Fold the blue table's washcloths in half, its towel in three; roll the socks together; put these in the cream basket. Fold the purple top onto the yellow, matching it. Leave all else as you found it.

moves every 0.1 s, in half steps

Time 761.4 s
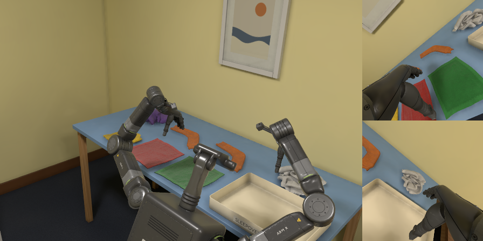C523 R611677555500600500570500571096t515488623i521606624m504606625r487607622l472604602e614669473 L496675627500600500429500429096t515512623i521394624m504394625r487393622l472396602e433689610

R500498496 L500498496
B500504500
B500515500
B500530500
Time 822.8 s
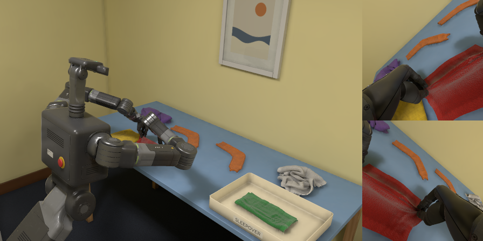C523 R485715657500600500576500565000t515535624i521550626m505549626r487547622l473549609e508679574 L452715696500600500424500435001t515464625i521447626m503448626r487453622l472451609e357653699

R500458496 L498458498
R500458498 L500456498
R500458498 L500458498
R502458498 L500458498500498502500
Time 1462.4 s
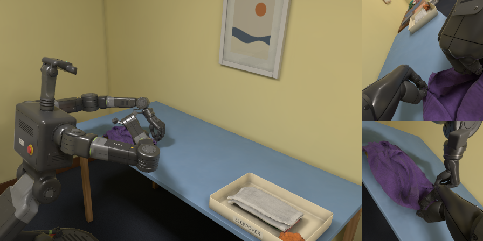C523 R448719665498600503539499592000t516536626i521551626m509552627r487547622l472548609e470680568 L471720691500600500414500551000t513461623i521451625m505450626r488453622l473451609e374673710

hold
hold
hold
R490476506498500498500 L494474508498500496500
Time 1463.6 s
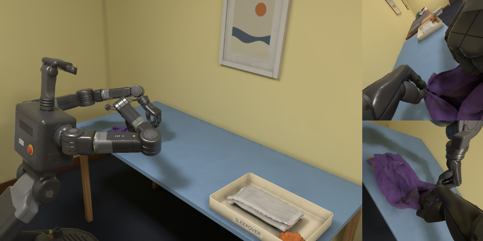C523 R440702672506600494538503592000t516536626i521551626m509552627r487547622l472548609e471670588 L466702699509599492415512551000t513461623i521451625m505450626r488453622l473451609e366669719

R466464534492500492500 L466468532492500492500
R464466536492500492500 L464470534492500492500
R462470536492500492500 L464474534492500492500
R460474536492500492500 L464476534492500492500
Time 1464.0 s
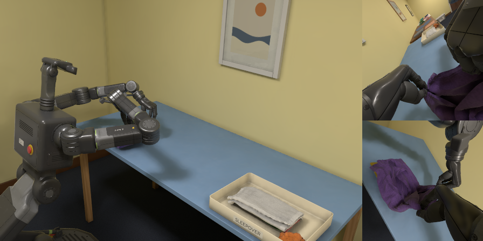C523 R433695679511599489538506592000t516536626i521551626m509552627r487547622l472548609e468664602 L460697706514598486415519550000t513461623i521451625m505450626r488453622l473451609e358669726

R460478536492500490500 L462478534492500492500
R460480536490498490500 L462482536490500490500
R460480538490498490500e464464566 L462484538490500490500
R458482540490498490500e460454562 L462484538488500490500
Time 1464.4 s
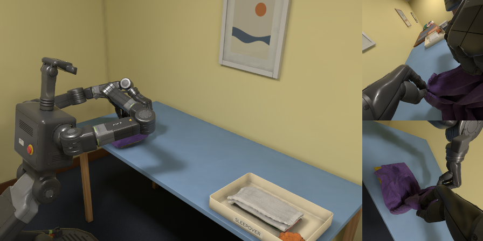C523 R426691686517597482538510592000t516536626i521551626m509552627r487547622l472548609e462658616 L453693713520596480417528548000t513461623i521451625m505450626r488453622l473451609e349673731

R460484540490500488500e456444556 L462484536490500490500
R458490538490500490500e450442554 L462492536490500490500
R460492538490500490500e448446550 L462492536490500490500
R460498538490498490500e446462552 L462500536488502490500
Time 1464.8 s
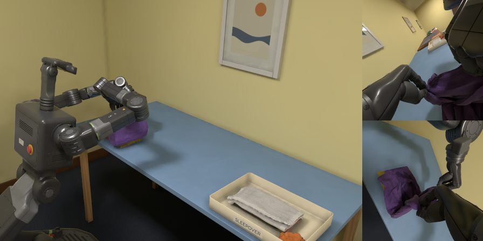C523 R418689694524594475539514591000t516536626i521551626m509552627r487547622l472548609e452646627 L445691720527593473419537546000t513461623i521451625m505450626r488453622l473451609e341677735

R460502538490498488500e446480554 L464502536488502488500
R460508538490498488500 L464510538488500488500
R460514538490500490500 L464510536490500488500
R462518536490500490500 L464514534490500490500
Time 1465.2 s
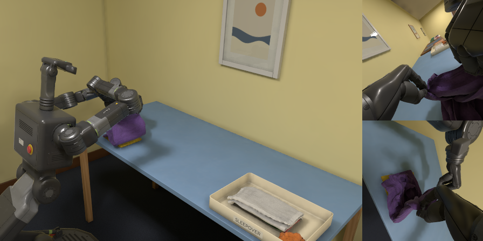C523 R410691702532589468540518590000t516536626i521551626m509552627r487547622l472548609e441644638 L438693728534588466423547543000t513461623i521451625m505450626r488453622l473451609e333683736

R462520536490500490500 L466516532490500490500e470526504
R464522532490498490500 L468520532490500490500e472524502
R466524530490498490500 L470522530490500490500
R470528528492500490500 L472526528490500492500
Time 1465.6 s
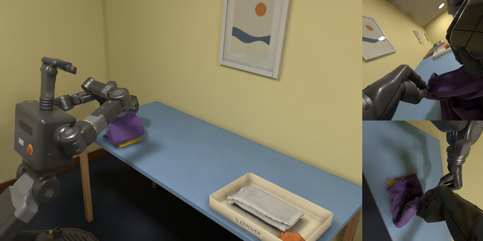C523 R403695709538584462540522589000t516536626i521551626m509552627r487547622l472548609e429646647 L432697734541582460426555539000t513461623i521451625m505450626r488453622l473451609e327688737

R470534528492500492500 L474532524492500492500
R472540526492500492500 L476536524492500492500
R474540524494498492500 L476536522492500492500
R482526514 L484524514
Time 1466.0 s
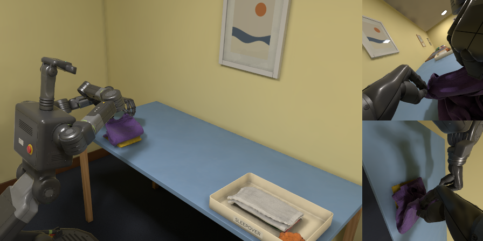C523 R398703715543579457542525587000t516536626i521551626m509551627r487547622l472548609e419650654 L427704740545577455430562536000t513461623i521451625m505450626r488453622l473451609e324694736

L494508504
hold
hold
hold
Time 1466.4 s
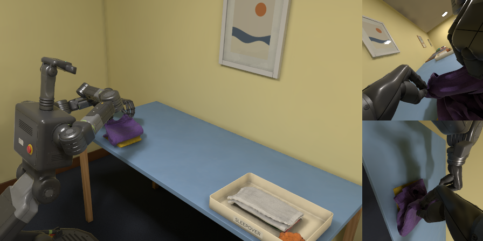C523 R397704715544579457541524588000t516536626i521551626m509551627r487547622l472548609e418651655 L427705740546577455430562535000t513461623i521451625m505450626r488453622l473451609e324695736

R500498498
R502498496 L502498496
hold
hold
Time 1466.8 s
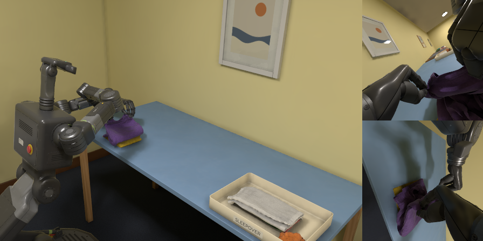C523 R397704715544579457541524588000t516536626i521551626m509551627r487547622l472548609e418651655 L427705740545577455430562535000t513461623i521451625m505450626r488453622l473451609e324695736

hold
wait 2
R498508500498498504500 L498508502498500498500
R498520504498494506500 L498518506496500496500
R498526506498492508500 L498526506496500494500
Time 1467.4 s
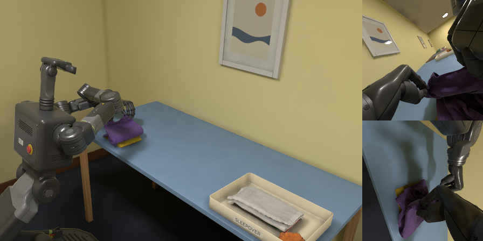C523 R397707716543580457539526588000t516536626i521551626m509551627r487547622l472548609e418653655 L427708741547575453431564534000t513461623i521451625m505450626r488453622l473451609e324696735

R500526504498492508500 L498524506496500494500
R500526502500492508500 L498524502496500496500
R500524500502492510500 L500524500
R500524498502492510500 L500524498498500498500
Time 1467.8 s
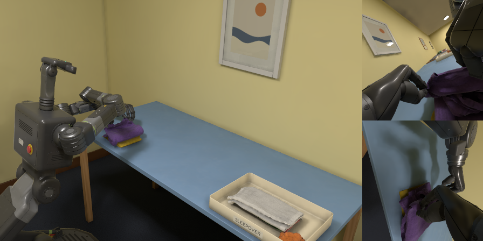C523 R397713717540582460532529590000t516536626i521551626m509551627r487547622l472548609e421656655 L426713742548573452433566533000t513461623i521451625m505450626r488453622l473451609e325700734

R500524498502492510500 L500522498e504508498
R500516498 L500514498e502504500
Le502500500
hold
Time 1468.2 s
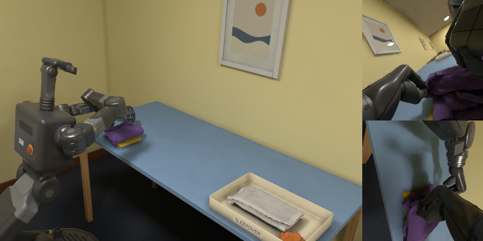C523 R397716717538584461529529591000t516536626i521551626m509551627r487547622l472548609e423659654 L427716742549572451433567532000t513461623i521451625m505450626r488453622l473451609e325701734

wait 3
L500498498
hold
L500498498500500498500
hold
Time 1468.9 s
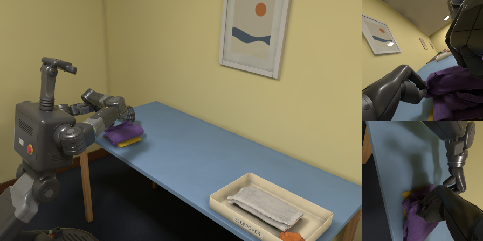C523 R397716717538584461529529591000t516536626i521551626m509551627r487547622l472548609e423659654 L427716742549572451434567532000t513461623i521451625m505450626r488453622l473451609e325701733

hold
hold
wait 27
R498502498500498502500e502514500 L498500498
R498504500500496504500e504520500 L496504500
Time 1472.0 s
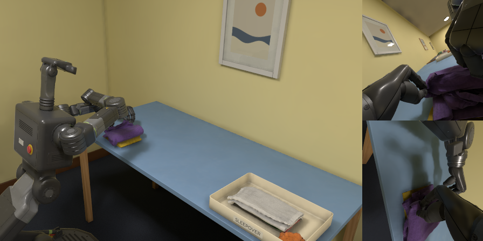C523 R397716718538584462528529592000t516536626i521551626m509551627r487547622l472548609e423659654 L426716743550572451434568532000t513461623i521451625m505450626r488453622l473451609e325701733

R498506500502496506500e508528500 L496506500
R498506500502496506500 L498506500
R498504498502496504500
hold
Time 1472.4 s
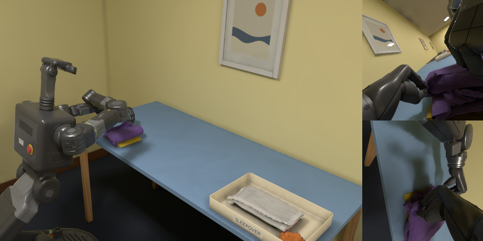C523 R396718718536586463524529593000t516536626i521551626m509551627r487547622l472548609e425663653 L426718743550572451434568532000t513461623i521451625m505450626r488453622l473451609e325702733

hold
hold
R500498498t503535484i499483492m496488493r500501500l500501500 L498498498t505473488i498516493m499509495r499499500l499499500
R498498498t501521491i500497498m496496496r500507500l498507501 L496498500t504485494i500505497m499501497r499493501l499495500
R496498500502498502500t500500498i501508500m497509498r500515500l499514501 L496498500t503503499i500489500m499487500r500487501l498482501
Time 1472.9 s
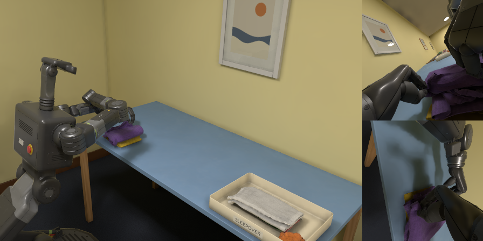C523 R396718718536586463524529593000t514537625i519553626m504552627r487548622l472550609e425663653 L426718743550572451434568532000t513461623i522451625m504450626r487451622l472450609e325702733

Rt501489499i502514500m500512499r500516500l500516500 L496498500t502512501i500482501m500481502r500485500l500482500
R498496500502498502500t500486500i501517500m500512499l501514500 L496498500502500502500t503516502i499484501m500485500r501490499
Ri500510499m500510499r500508500l501507499 L494498500t501512502i499488500m500493499r500492499l501494499
R498496498502498502500t500496500i500503499m500505500l501505499 Lt500504500i499496499r500494500l500497500
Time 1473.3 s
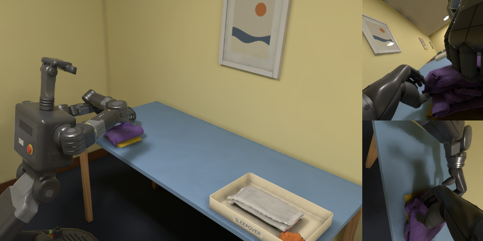C523 R395718719536586465522529593026t515526624i521569626m504565625r487565622l472568610e425663653 L425718744549572452433567533026t515474624i521434626m504432626r488436621l472432609e324701733

R496498498 L496498500l500498500
R496498500500498504500i500499500l500502500 L496498500
L496496500500500502500
hold
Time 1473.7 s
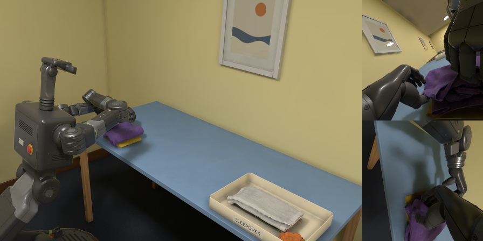C523 R395718719534587465521529593027t515526624i521568625m504568625r487567622l472570609e426664653 L424718744549573452433567532026t515474624i521432625m504432625r488432622l472430609e324701733

R500498496502500500500
L500498496
hold
hold
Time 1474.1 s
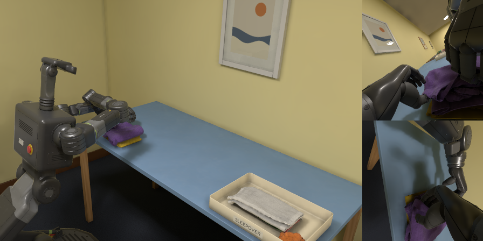C523 R395718719534588466521528594027t515526624i521568625m504568625r487567622l472570609e426664653 L424718744548573452433566533026t515474624i521432625m504432625r488432622l472430609e324701733

R488494506502494508500 L486498508506500504500
R476492514506488514500 L472496518510500506500
R472488518508486518500 L464494524510500508500m500501500
R474488516508486518500 L466496522510500510500
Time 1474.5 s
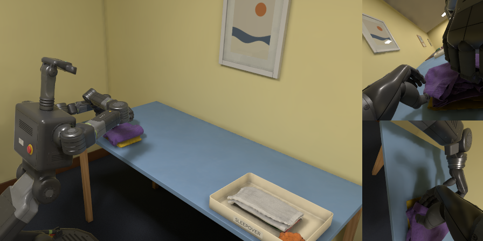C523 R391717722530591471513527596027t515526624i521568625m504568625r487567622l472570609e426665653 L419718748546577455430562536026t515474624i521432625m504432625r488432622l472430609e321699735

R478482512510486518500 L472490520514500514500
R480478510510484518500 L474480520518500518500
R480470508512484518500e516492490 L476468518520500518500e488454516
R482468508512484518500e516480490 L476462518518500518500
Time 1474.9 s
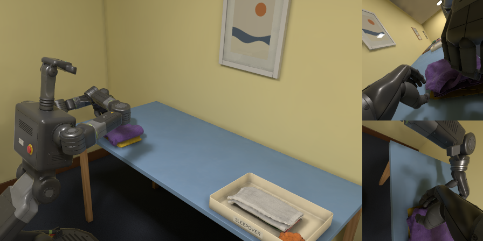C523 R386713725521596479499521598027t515526624i521568625m504568625r487567622l472570609e429665651 L414715753537586464424550542026t515474624i521432625m504433625r488432622l472430609e318693737

R486462504512484516500e520480486 L480458516518500518500
R490464500510484516500e524482482 L482458514518500520500
R496462496510486516500e526476480 L486458512518500518500
R500462492512488514500e528472478 L488458510518500518500
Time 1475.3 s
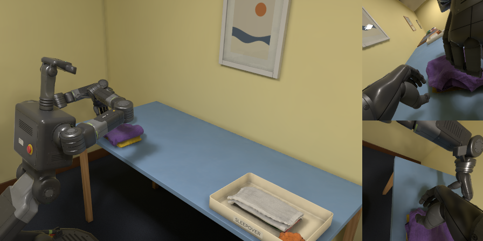C523 R384706726512599488487513598027t515526624i521568625m504568625r487567622l472570609e434660648 L410708757525593475419535547026t515474624i521432625m504433625r488432622l472430609e318684739

R502462490512488514500e528472476 L488456506518500516500
R502460488512486514500e528480476 L490454506518500516500
R506460484510486512500 L492454504516500516500
R508462484510488512500 L494456502514500516500
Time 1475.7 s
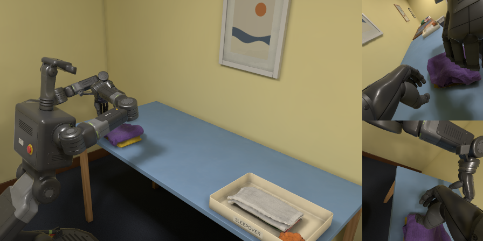C523 R384699725504600497477504597027t515526624i521568625m504568625r487567622l472570609e440656643 L407700759515598486416520550026t515474624i521432625m504433625r488432622l472430609e319676740

R508474488506492508500 L496468500510500510500
hold
hold
hold
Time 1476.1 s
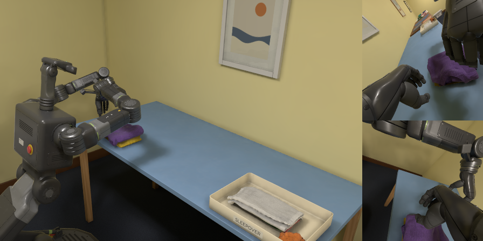C523 R385696724500600500473500596027t515526624i521568625m504568625r487567622l472570609e443657641 L406696760510599491415514551026t515474624i521432625m504433625r488432622l472430609e320673740

hold
hold
hold
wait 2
R502498492
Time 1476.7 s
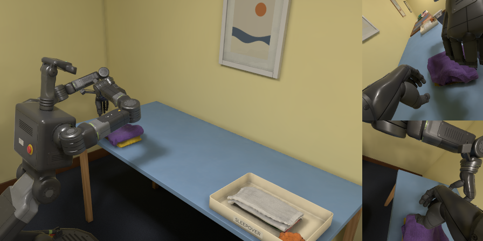C523 R385696723500600500474500596027t515526624i521568625m504568625r487567622l472570609e443657641 L406696760510599490415514551026t515474624i521432625m504433625r488432622l472430609e320673740

R510494470
R522492444500498500500
R532492428
R534494426500498502500
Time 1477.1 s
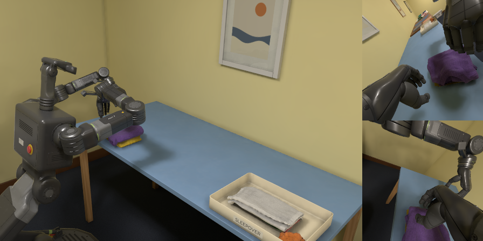C523 R389695713500600500473500596027t515526624i521568625m504568625r487567622l472570609e449657634 L406696759510599490415514551026t515474624i521432625m504433625r488432622l472430609e320673740

R534496430500496502500e546498442
R534498434e542500442
R536500434502496502500
R538502434504496504500
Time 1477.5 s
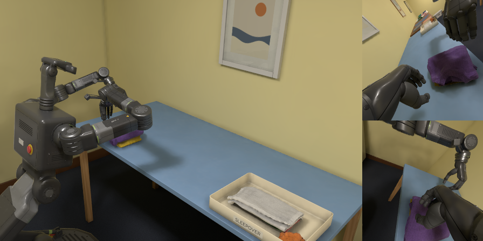C523 R396695700499600501470498595027t515526624i521568625m504568625r487567622l472570609e458658622 L406696760510599490415514551026t515474624i521432625m504433625r488432622l472430609e320673740

R540508436506494506500
R542514436508494506500
R542520436508496508500
R542524436506496508500
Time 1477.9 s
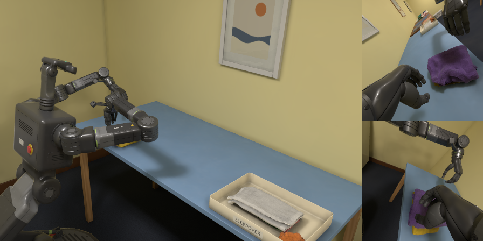C523 R405699688494600507467492594027t515526624i521568625m504568625r487567622l472570609e467664606 L406696759510599490415514551026t515474624i521432625m504433625r488432622l472430609e320673740

R542530438506494508500e524534410
R540530444506494506500
R526520464
L500496498
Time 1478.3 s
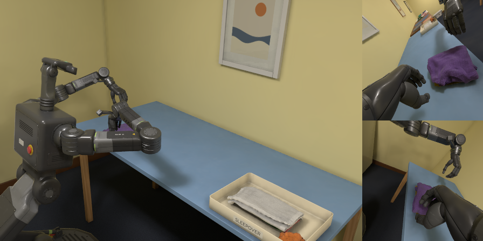C523 R411704679490599510465487593027t515526624i521568625m504568625r487567622l472570609e471670589 L407696759510599491415514551026t515474624i521432625m504433625r488432622l472430609e320673740

R500500498500500500500
hold
R500498498
R494500498502506500500t500505500i500496500m500495500r500494500l500495500
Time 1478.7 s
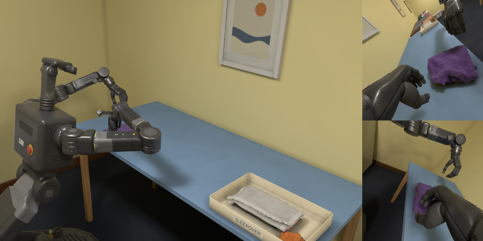C523 R411704679490599510465487593027t515526624i521568625m504568625r487567622l472570609e471670589 L407696760510599490415514551026t515474624i521432625m504433625r488432622l472430609e320673740

R484502500504518498500
R476506500504528498500i500496500m500495500r500494500l500495500
R474508502504532498500t500504500i500496500m500495500r500494500l500495500
R476510502506534500500t500504500i500496500m500495500r500494500l500495500
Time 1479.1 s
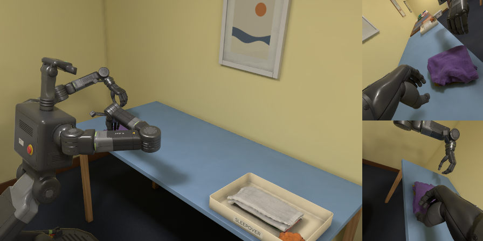C523 R407706680493599514483485597015t515532624i521562625m504561626r487559622l472563609e470670593 L407696759510599491415514551026t515474624i521432625m504433625r488432622l472430609e320673740

R476512502506534500500i500496500m500495500r500494500l501495500
R478514502506532498500t500504500i500496500m500495500r500494500l501495500
R478516502506532498500t499504500i500496500m500495500r500495500l500495500
R480518504506534498500t499504500i500495500m500494500l500495500
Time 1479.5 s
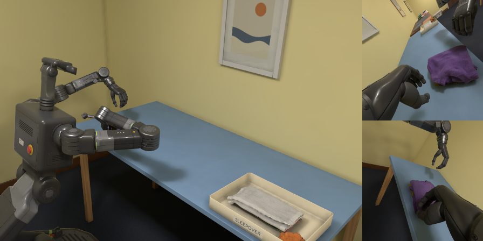C523 R403709681498598519505481598004t515536624i521557625m504555626r487552622l472557609e468673601 L407696759510599490415514551026t515474624i521432625m504433625r488432622l472430609e320673740

R482518504506534500500t500504500i500495500m500495500l500495500
R484518504504532498500t500505500i500495500e478512558
R486518504506532498500t500505500i500495500e474510560
R486520506506532496500t500503499i500498499m500499499
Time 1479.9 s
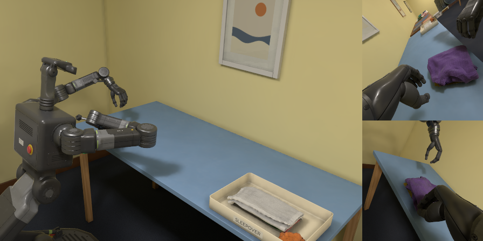C523 R400713682504597523527477593000t515541625i521552626m504551626r487551622l472553609e464676613 L406696760510599491415514551026t515474624i521432625m504433625r488432622l472430609e320673740

R488526506508532494500t501513495i499493497m500496498
R490526506508532492500t503523490i498487495m500494497
R488530504508532492500t502515494i499491497m500496498
R488532504508532492500t501505498i500495498m500499499
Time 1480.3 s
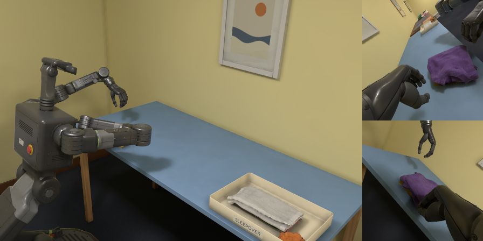C523 R398719684514596526546471584000t514544623i521552626m504549625r487551622l472553609e457681625 L406696760510599490415514551026t515474624i521432625m504433625r488432622l472430609e320673740

R490534504508532492500t501500500i501498499m501500500
R490536506508532494500m501500500e454512552
R488536506508530494500m500499500e450456564
R492528504506524494500t500502499e454428560
